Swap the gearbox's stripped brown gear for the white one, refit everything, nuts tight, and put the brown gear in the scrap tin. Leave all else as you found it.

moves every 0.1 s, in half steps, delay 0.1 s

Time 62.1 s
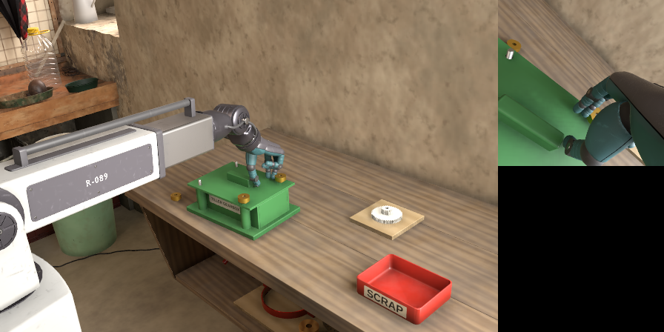C525 R495661575500600501568499573036t516523622i524573623m508575623r492529569l482531561e464609532

R526502472m498500500r500500505
R531504479m498503501r500501503l500501502
R531504482m499505502r500501503l500501505
R534502487i500503500
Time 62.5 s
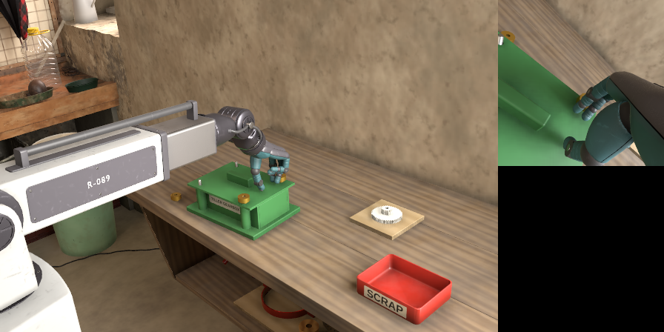C525 R499661569500600501568499573034t515522622i524570623m506570621r492530576l482532566e467609527

R537502497m501501501
R535502511i500506500
R528502523i500509500
R513502532i501510500
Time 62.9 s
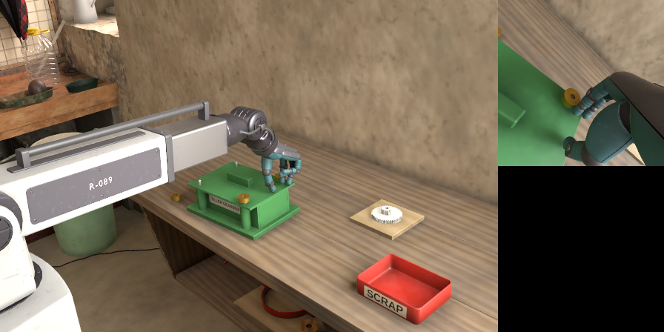C525 R506661568500600500568500573033t515522622i523567622m506573623r491531578l482532570e473609526

R499502533i501510500
R488500529
R478500526i501502501
R475500523i501497501
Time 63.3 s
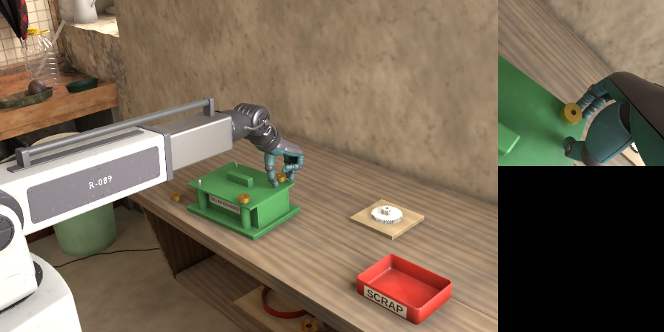C525 R506661574500600500569500573039t515522622i523578622m506573623r491531578l482532570e474609532

R478500520i500495500
R474500515i500495500
R468502507
R469502490m500495499
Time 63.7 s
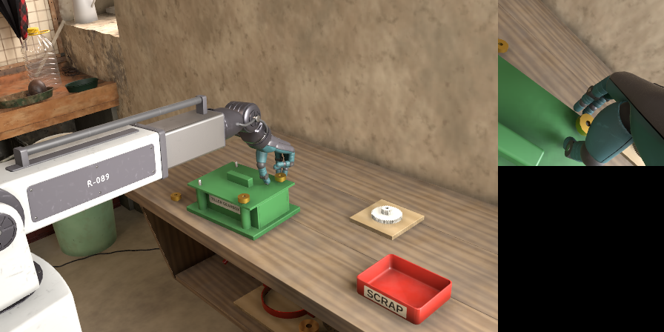C525 R501661579500600500569500573039t515522622i524574623m506577624r491531578l482532570e470609536

R474500475m500494499
R486500467m500494499
R500500463m499492498
R516500466m498493498
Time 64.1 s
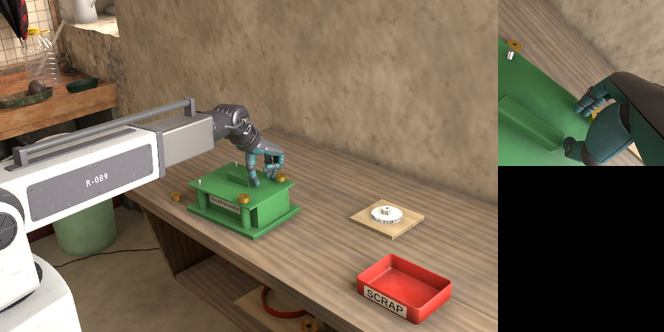C525 R495661576500600501568499573038t515522622i524573623m508577624r491531578l482532570e464609532

R527502471m498497499
R532504477
R531502482m499504501
R534500487m500504501
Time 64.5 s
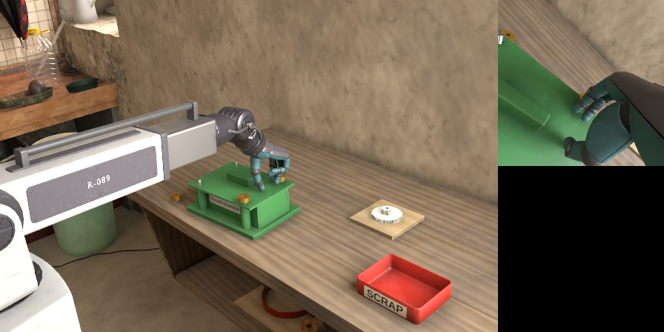C525 R499661569500600500568500573033t515522622i524571623m506568621r491531578l482532570e467609527

R537500497i500505500m500504501
R535502511i500507500
R528502523i500509501
R514502530i501511501
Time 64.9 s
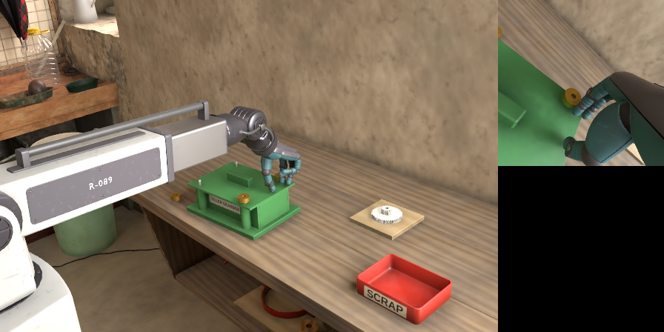C525 R506661568500600500568500573033t515522622i523566622m506572622r491531578l482532570e473609526

R502500535i501510501
R493498539i502507500
R492498538
R496498523i500497500
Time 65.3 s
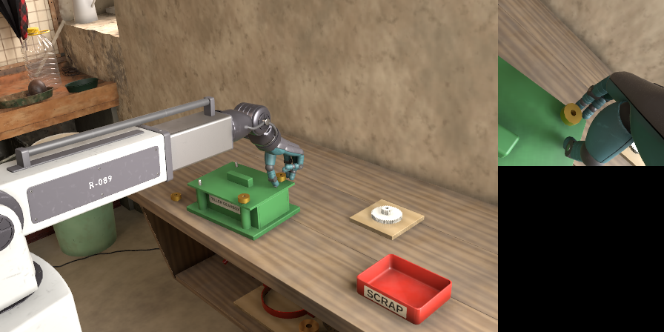C525 R507661575500600500569500573038t515522622i524578623m506573623r491531578l482532570e475609533

Ri500495500
hold
Ri500497500
hold
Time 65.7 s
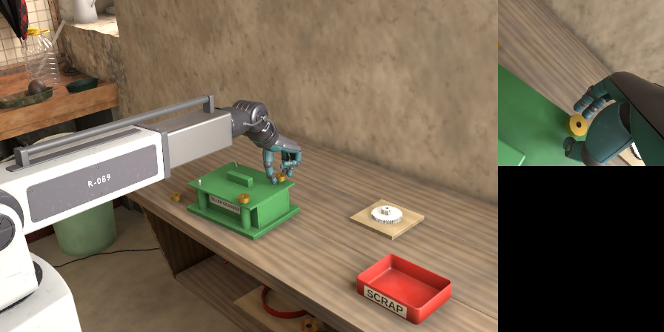C525 R506661578500600500568500573037t515522622i524574623m506573623r491531578l482532570e474608536

R500500500500502500500
R500500500500506500500
R500500500500512500500
R500500500500520500500
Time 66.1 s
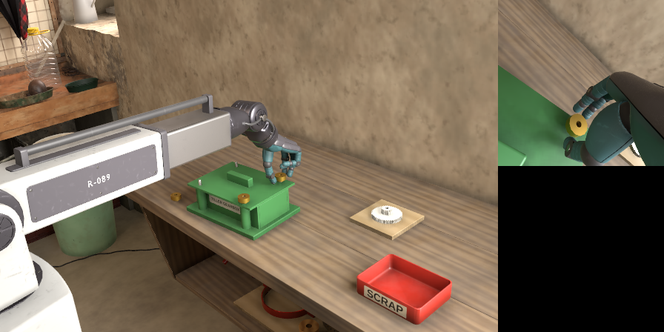C525 R506661578500600500571500571036t515522622i524573623m506573623r491531578l482532570e474608536

R500500500499542502500
R500500500499568502500
R502500501500592500500
R502500501500606500500
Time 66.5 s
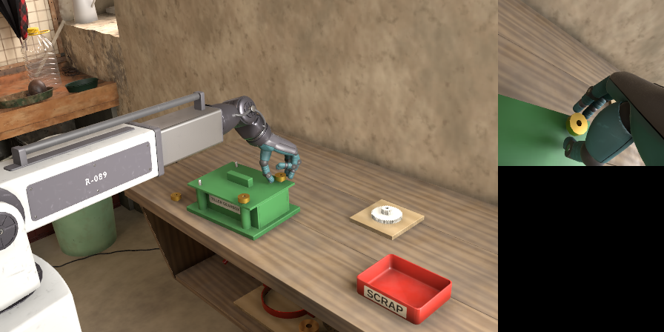C525 R506661578499600500593501538036t515522622i524573623m506573623r491531578l482532570e469608541

R503500503498614499500
R503498503498606499500
R502498501498566499500
R500500500497524500500
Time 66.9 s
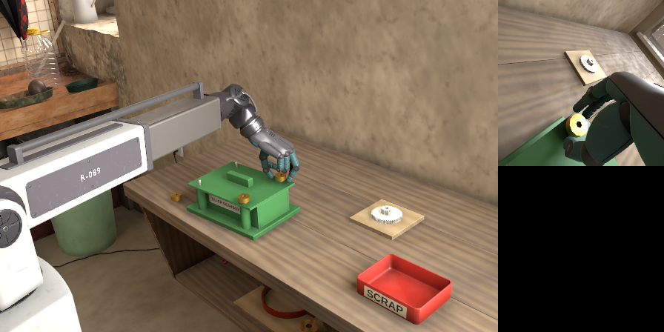C525 R506661578500600501592500462036t515522622i524573623m506573623r491531578l482532570e466608561

hold
hold
R503500500500498500500t500501500i500498500m500499500
Rt500504500i500495500m500496500
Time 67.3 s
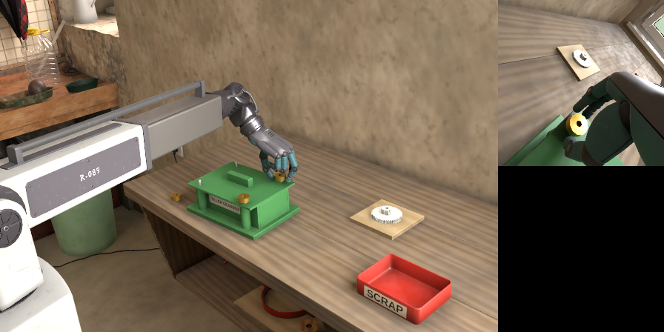C525 R506661578500600500590500457036t515522622i524573623m506573623r491531578l482532570e467609565

R503500500499496502500t500508500
Rt500504500i500495500m500496500
R500500500500496500500t500504500i500495500m500496500
R501500498500490500500t500498500m500496500
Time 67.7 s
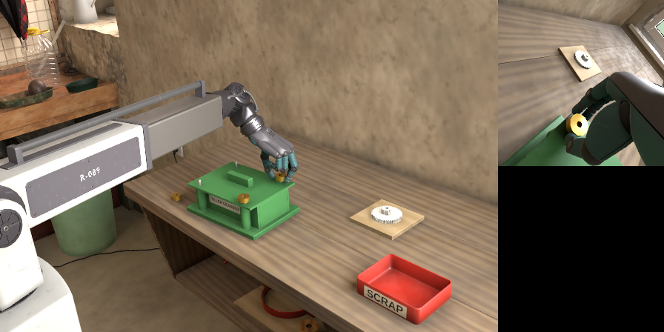C525 R506661578500600499591500460027t515526622i524567623m506568622r491531578l482532570e467609564

R501500498500472500500t500501500i500499500m501500500
R503500500502452501500t500507498i499497499m500499499r500499498l500500499
R500500500502426501500t501514496i499494498m500496498r500499496l501499496
R500500500500402500500t501515495i499493498m499494498
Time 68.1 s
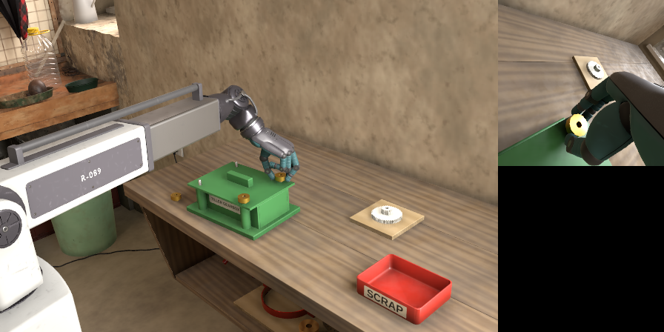C525 R506661578499600500599501487024t515527622i524566623m506567622r491531578l482532569e466608559

R501498498501392498500i499492498m500494498r500499496l502499496
R501498498503390500500t500513496m500493498r500499496l502500496
R501498498503392500500r500499496l501500496
R501498498503394500500t499512497r500499496l501499496
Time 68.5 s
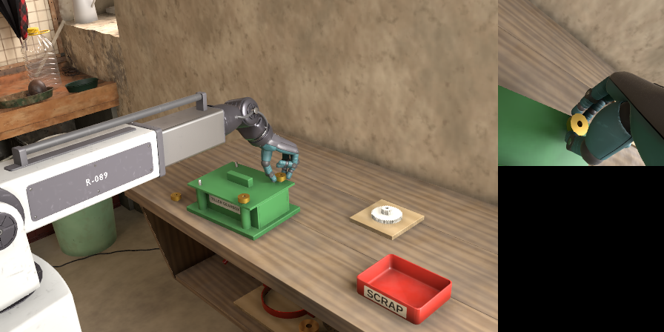C525 R506661578500600499578501562022t517529621i524565623m506566622r492530573l484531564e470608540

R503498497502392501500r500499496l500499496
R504498498502390501500r500499496
R503498500502388501500
R503498500502388501500t498511496r500499496l500501498
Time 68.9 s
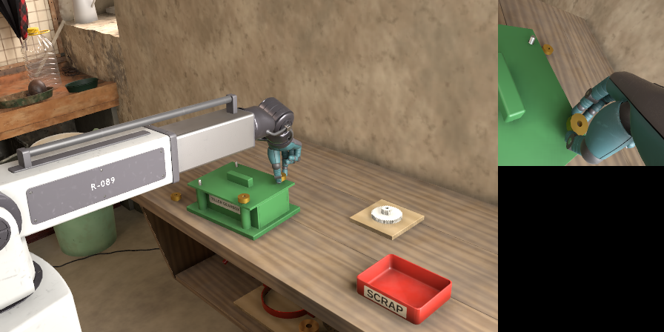C525 R506661578501600499508501600022t517529622i524565623m506566622r492529569l483530559e487608532

R503498500500388503500
R503498500500388503500r500500496
R503498500500388503500
R503498500499394502500
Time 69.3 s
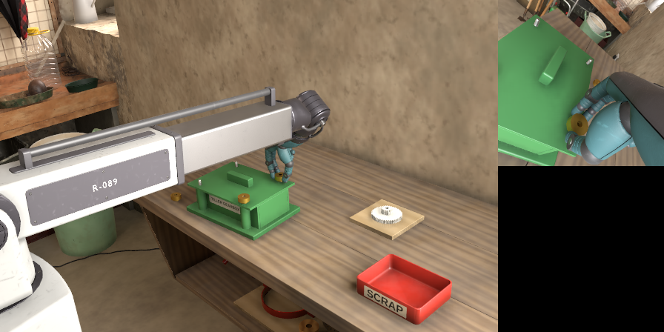C525 R506661578501600500439501579022t516529621i524565623m506566622r492528566l483531557e507608541

R503498500499430502500
R503498500497474503500t498512496r500501497
hold
hold
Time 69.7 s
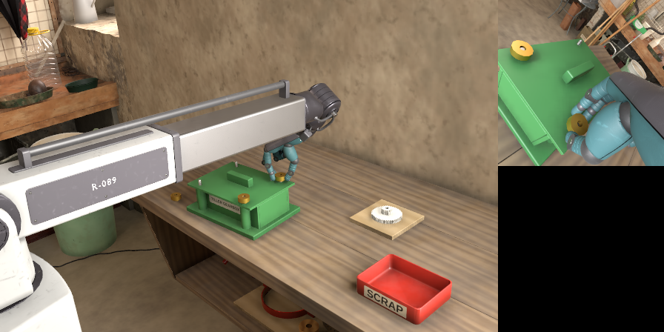C525 R506661578500600500408500538022t516529621i524565623m506567623r492529565l483531557e515609552

R502498501500502500500t499506498i499496499m500496498r500500499
R502498501500506500500t500501500i500499500m500499500r500500501
R502498501499512502500t500499500i500501500m500501500
R502498501499520502500
